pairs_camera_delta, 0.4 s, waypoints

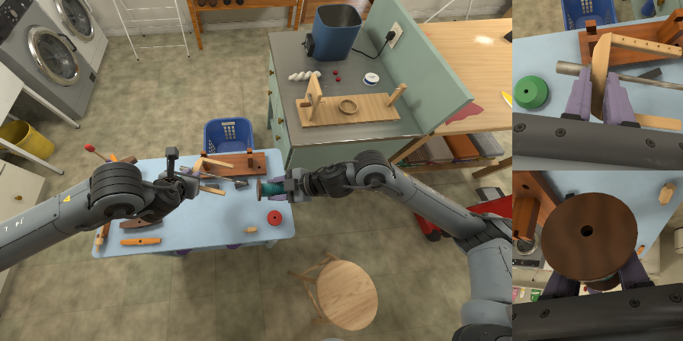R 54 62 634, -70 18 69, 4 97 -22, 43. L -193 13 607, 4 -24 97, 97 23 2, 19. Base. Camera 1565, 0 -43 -90

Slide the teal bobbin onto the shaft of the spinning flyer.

R: position x=-21 y=-3 z=-3 rotation rx=-17.6 ry=+3.9 rz=+12.5 grip=-10 | L: position x=+0 y=+0 z=+0 rotation rx=+0.1 ry=+0.1 rz=+0.0 grip=-19 | base forward=+0 left=+0 turn_left=+0.0
